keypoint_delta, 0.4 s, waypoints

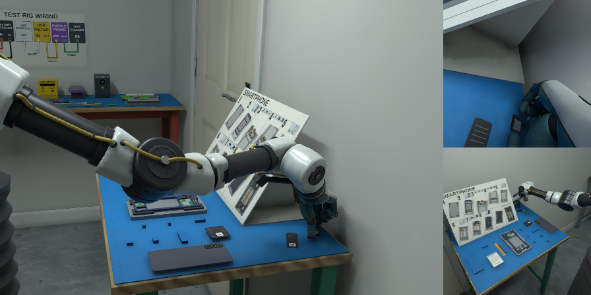R 238 482 943, 19 98 -7, 33 0 94, 19, tips 17 23 107, 17 71 108, 6 43 74, -10 40 66, -22 39 60. Base. Camera 480, 1 28 96, 100 -4 0

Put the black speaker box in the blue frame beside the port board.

R500500500503500508498500493t501505500i501495500m500500499r500500500l500500500 B500500500
